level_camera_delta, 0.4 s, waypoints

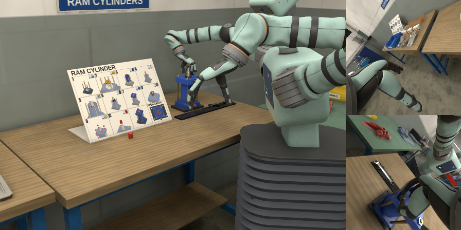R 85 420 1815, 0 100 0, 78 0 -63, 3, tips 10 27 90, 16 49 92, 6 37 53. L 93 267 855, 0 100 0, 96 0 26, 81, tips 13 10 103, 18 -89 104, 3 -90 105. Base. Camera 576, 0 33 94, 100 -1 0

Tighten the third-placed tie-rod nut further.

R499500500500500500502t500497500i500501500m500499501 L499500500 B500500500
